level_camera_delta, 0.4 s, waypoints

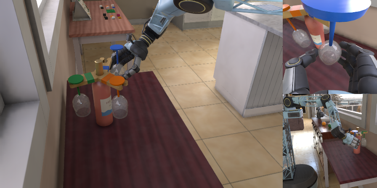R -100 519 997, -62 59 -52, -63 1 77, 67, tips 0 -46 176, 30 37 178, 0 44 178, -30 38 178. Camera 695, 0 54 84, 100 0 0

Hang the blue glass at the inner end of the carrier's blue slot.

R454496504501493501485t500508499i500497499m500493499r500496499
